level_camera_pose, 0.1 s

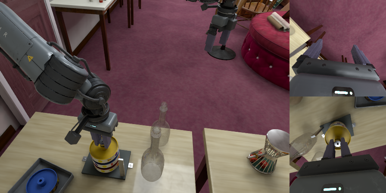R -116 492 320, 0 100 0, -96 0 29, 22. L 309 354 708, 0 100 0, 77 0 64, 94. Base. Camera 627, 2 68 73, 100 -3 0
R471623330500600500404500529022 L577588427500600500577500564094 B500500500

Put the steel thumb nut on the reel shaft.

R471624330500600500404500529000
